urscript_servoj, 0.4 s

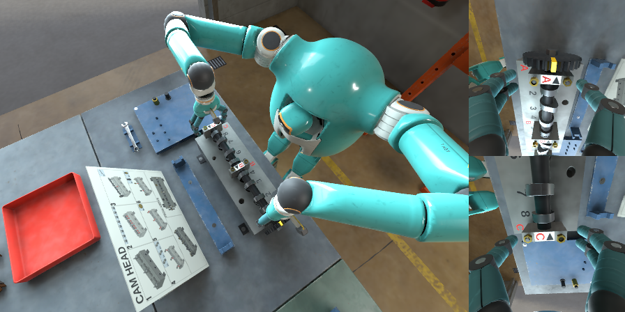R joints 82 80 -48 128 105 -99 85, 348 -239 159, 0 0 -100, 97 -26 0, 95, tips 0 -56 146, 12 56 147, -12 55 146. L joints 126 61 -104 106 -63 73 48, 438 137 158, 0 -1 -100, 97 -25 0, 95, tips 0 57 146, 12 -56 147, -12 -55 146. Torso joints 471. Base. Camera 597 123 822, -29 -29 -91, -68 73 -1
servoj([1.4259, 1.3931, -0.8429, 2.2423, 1.8304, -1.7250, 1.4772]) # right
rq_move(63) # right
set_thumb([0.000, -0.056, 0.146]) # right
set_index([0.012, 0.056, 0.147]) # right
set_middle([-0.012, 0.055, 0.146]) # right
servoj([2.2029, 1.0595, -1.8185, 1.8558, -1.1071, 1.2778, 0.8326]) # left
rq_move(63) # left
set_thumb([0.000, 0.057, 0.146]) # left
set_index([0.012, -0.056, 0.147]) # left
set_middle([-0.012, -0.055, 0.146]) # left
set_torso([0.471])
set_base([0.000, 0.000, 0.0000])

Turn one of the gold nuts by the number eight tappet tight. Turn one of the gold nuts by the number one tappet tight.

servoj([1.4242, 1.3955, -0.8421, 2.2440, 1.8324, -1.7242, 1.4761]) # right
rq_move(61) # right
set_thumb([0.000, -0.057, 0.146]) # right
set_middle([-0.012, 0.056, 0.146]) # right
servoj([2.2025, 1.0619, -1.8184, 1.8552, -1.1085, 1.2789, 0.8299]) # left
rq_move(64) # left
set_thumb([0.000, 0.056, 0.145]) # left
set_index([0.012, -0.056, 0.146]) # left
set_base([0.000, 0.000, 0.0001])
